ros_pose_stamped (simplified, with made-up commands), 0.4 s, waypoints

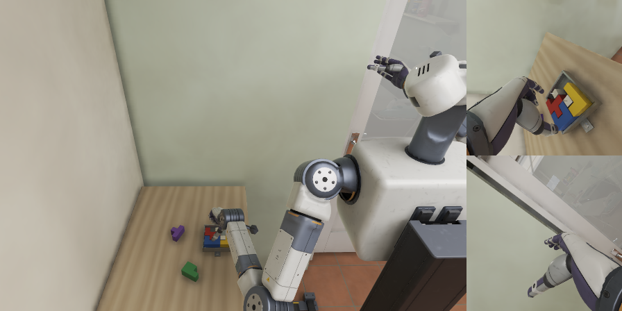R 550 -94 690, 60 79 7, 79 -61 2, 96, tips 15 -12 123, 21 106 124, 4 106 125, -13 107 122, -28 104 102. L 303 491 85, 5 44 -90, -99 11 0, 54, tips 15 0 124, 15 -94 126, 6 -43 74, -10 -40 66, -22 -39 60. Camera -461 461 984, 82 -4 -57, -3 -100 2
right_pose: {position: {x: 0.5497, y: -0.0941, z: 0.6902}, orientation: {x: -0.609, y: -0.310, z: -0.657, w: 0.318}}
right_gripper: {position: 0.0960}
right_thumb: {thumb_x: 0.0149, thumb_y: -0.0120, thumb_z: 0.1231}
right_index: {index_x: 0.0211, index_y: 0.1056, index_z: 0.1242}
right_middle: {middle_x: 0.0039, middle_y: 0.1063, middle_z: 0.1253}
right_ring: {ring_x: -0.0126, ring_y: 0.1067, ring_z: 0.1216}
right_little: {little_x: -0.0281, little_y: 0.1043, little_z: 0.1022}
left_pose: {position: {x: 0.3025, y: 0.4915, z: 0.0847}, orientation: {x: -0.648, y: 0.727, z: 0.151, w: 0.168}}
left_gripper: {position: 0.0535}
left_thumb: {thumb_x: 0.0147, thumb_y: 0.0001, thumb_z: 0.1245}
left_index: {index_x: 0.0151, index_y: -0.0935, index_z: 0.1257}
left_middle: {middle_x: 0.0063, middle_y: -0.0434, middle_z: 0.0741}
left_ring: {ring_x: -0.0101, ring_y: -0.0398, ring_z: 0.0656}
left_little: {little_x: -0.0217, little_y: -0.0390, little_z: 0.0597}

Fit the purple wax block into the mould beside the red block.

right_pose: {position: {x: 0.5502, y: -0.0943, z: 0.6900}, orientation: {x: -0.610, y: -0.309, z: -0.657, w: 0.318}}
left_pose: {position: {x: 0.3377, y: 0.6519, z: 0.0619}, orientation: {x: -0.522, y: 0.825, z: 0.117, w: 0.181}}
left_thumb: {thumb_x: 0.0147, thumb_y: 0.0004, thumb_z: 0.1244}
left_middle: {middle_x: 0.0063, middle_y: -0.0435, middle_z: 0.0735}
left_ring: {ring_x: -0.0101, ring_y: -0.0398, ring_z: 0.0658}
left_little: {little_x: -0.0215, little_y: -0.0390, little_z: 0.0597}
